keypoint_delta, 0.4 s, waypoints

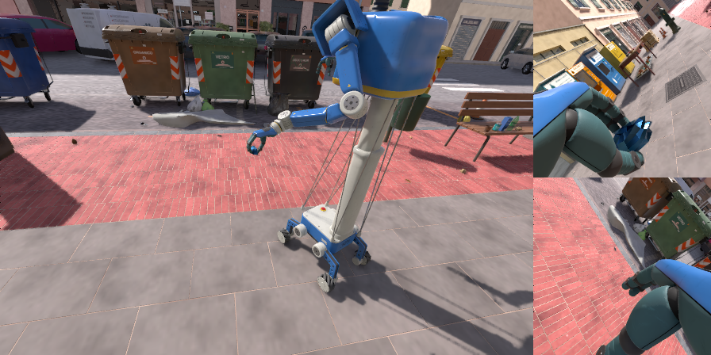R 425 246 1761, 0 100 0, -55 0 83, 96, tips 15 -12 123, 21 106 124, 4 106 125. L -38 504 986, -35 91 -24, 75 42 50, 33, tips 15 -22 124, 21 -70 125, 4 -69 125. Base. Camera 1512, 3 56 83, 100 -5 0

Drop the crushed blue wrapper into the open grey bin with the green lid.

R501500499499499500499499500 L501499499489494494511507508t501494499i500506499m500501499 B442497516
